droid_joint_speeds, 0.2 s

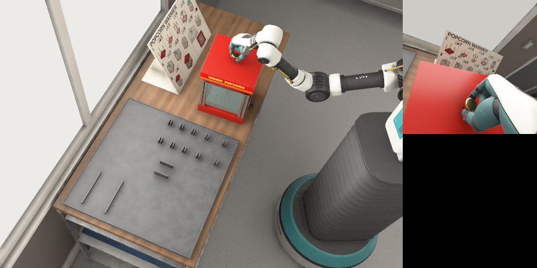R joints 61 8 73 -20 -99 37, 637 -370 300, 9 2 -100, 63 -77 4, 4, tips 15 34 123, 16 61 125, 7 45 63, -10 43 56, -22 42 51. Torso joints 342. Base. Camera 940 754 1583, -10 -51 -86, -100 5 8

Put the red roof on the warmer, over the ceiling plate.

[-0.06, -0.01, 0.02, -0.01, 0.02, 0.03, 1.00, 0.000, 0.000, 0.000, 0.000, 0.000, 0.000, 0.000, 0.000, 0.000, 0.000, 0.000, 0.000, 0.000, 0.000, 0.000, 0.000, 0.000, 0.000, 0.00]
